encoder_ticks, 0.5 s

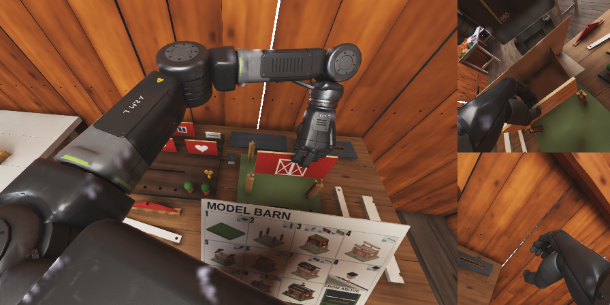R joints 77 93 -37 122 -94 61 -155, 409 -371 1290, 49 9 -86, 85 15 50, 40, tips 15 20 124, 21 74 125, 4 74 125, -12 75 122, -27 77 109. L joints 96 5 -92 69 127 -99 -101, 399 -34 1049, 7 5 -100, 98 20 8, 1, tips 17 -41 124, 22 -57 123, 5 -56 121, -10 -40 66, -22 -39 60. Torso joints 342. Base. Head 22 51. Camera 67 26 1427, 57 24 -79, 38 -93 -1
2922,3105,1632,3434,981,2737,290,40,15,20,124,21,74,125,4,74,125,-12,75,122,-27,77,109,3137,2101,997,2835,3490,924,898,1,17,-41,124,22,-57,123,5,-56,121,-10,-40,66,-22,-39,60,342,0,0,2048,2301,2632

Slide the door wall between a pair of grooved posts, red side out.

2922,3104,1632,3434,981,2738,290,40,15,20,124,21,73,125,4,75,125,-12,75,122,-27,77,109,3125,2098,979,2861,3447,955,914,0,18,-57,118,21,-50,120,5,-50,118,-10,-40,67,-22,-39,60,342,0,0,2048,2300,2630
